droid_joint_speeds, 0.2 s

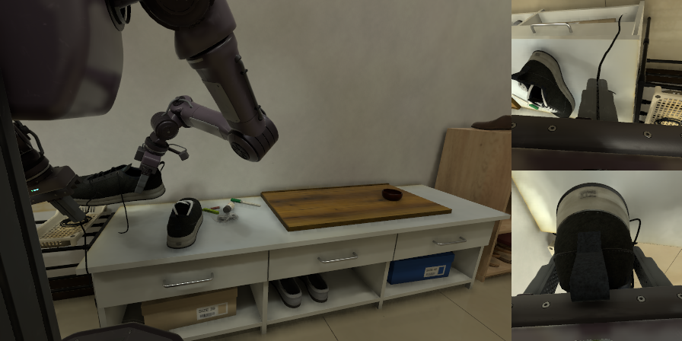R joints 27 31 -34 98 -74 -35 21, 489 -74 568, 24 42 -88, -97 0 -26, 81. L joints 63 44 -111 134 -36 -54 137, 279 30 555, 32 -33 -89, 25 93 -26, 1. Torso joints 471. Base. Camera -331 -235 808, 93 -25 -25, -25 -97 2

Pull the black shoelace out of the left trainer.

[0.00, 0.00, 0.00, 0.00, 0.00, 0.00, 0.00, 0.35, 0.00, 0.00, 0.00, -0.01, 0.00, 0.01, 0.00, 0.86, 0.000, 0.000, 0.000, 0.00]
